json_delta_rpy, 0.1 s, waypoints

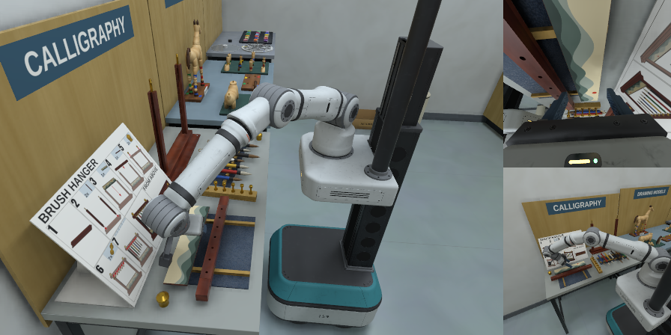R 496 445 64, 0 -62 -79, 100 1 -1, 74. Base. Camera 285 1047 687, 6 -83 -56, -100 -8 2

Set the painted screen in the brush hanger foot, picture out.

{"arm": {"position": {"x": -0.4, "y": 5.0, "z": -20.0}, "rotation": {"roll": 0.8, "pitch": 0.2, "yaw": -0.4}}, "base": {"forward": 0.1, "left": 0.1, "turn_left": 0.0}}
